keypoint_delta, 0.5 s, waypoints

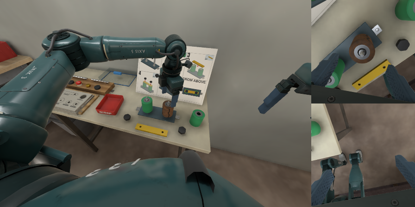R 351 220 177, 0 100 -1, 96 0 -27, 110. L 58 329 355, 0 100 0, 35 0 -94, 84. Base. Head 16 46. Camera 468, 0 72 69, 100 0 0

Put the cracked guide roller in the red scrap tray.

R500500499499499502499500502 L503501505534499514469500487 B500500500 E500500
